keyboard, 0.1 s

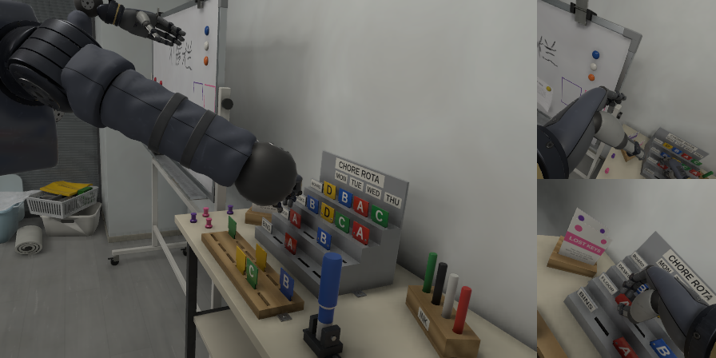R 63 342 1026, 20 95 22, 60 -30 74, 18, tips 15 31 124, 24 64 126, 6 63 125, -10 41 62, -21 39 56. L -285 -71 1222, 83 49 -27, -38 15 -91, 96, tips 15 12 123, 21 -106 124, 4 -106 125, -13 -107 122, -28 -104 102. Base. Camera 468, 2 26 97, 100 -7 0

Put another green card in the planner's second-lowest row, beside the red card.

R> a6 f1 w1 k1 q7 j1 ring 1 0 1 little -1 0 1
